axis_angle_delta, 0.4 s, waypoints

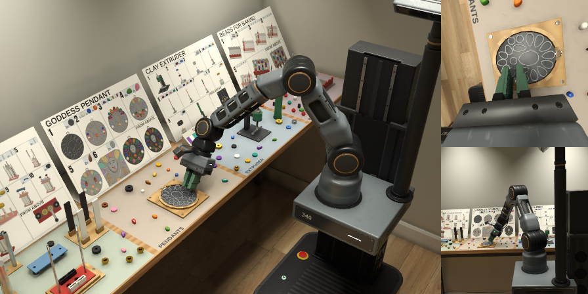R 391 -372 831, 57 1 -82, 1 -100 0, 11. Base. Camera 1399 518 1879, -66 -50 -56, -60 80 0

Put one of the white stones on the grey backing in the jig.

position: 0.1 0.1 -0.2; rotation: -0.41 0.54 -0.73 0.2; gripper: 0.9
base: 0.0 0.0 0.0
